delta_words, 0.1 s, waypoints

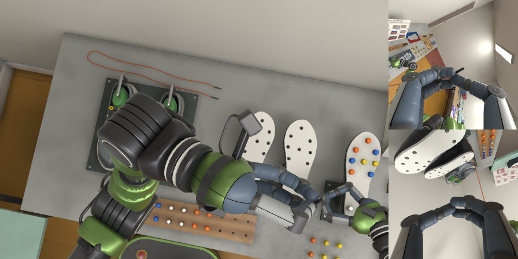R 320 1145 -19, -77 44 45, -57 -17 -80, 0, tips 0 -5 129, 12 4 130, -12 4 131. L 136 526 -24, 93 23 -28, 9 -89 -44, 0, tips 0 4 128, 12 -6 131, -12 -4 130. Base. Camera 1452, -1 99 13, 100 1 0

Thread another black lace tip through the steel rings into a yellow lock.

R left 1t500501499i500500499m500500499 L left 50 up 8 away 26 tipaway 5 ccw 6 tipright 2t500498499i500502498m500502499 B499500500
